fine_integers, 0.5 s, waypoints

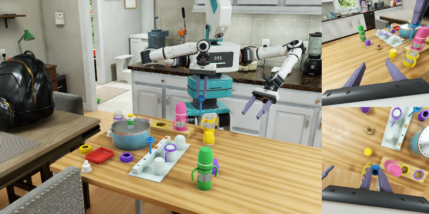R 429 -205 238, 0 -1 -100, -51 -86 0, 22. L 544 28 156, 40 -75 -53, -88 -47 0, 75. Base. Camera 1865 -760 715, -92 22 -33, 23 97 0
42943,-20477,23788,30230,-8327,90,2250,54395,2751,15562,20437,-12247,11310,7504,0,0,0

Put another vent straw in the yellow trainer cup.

40418,-14167,23923,30275,-8340,8,1260,54366,2730,15581,20434,-12244,11310,7504,13,1,1
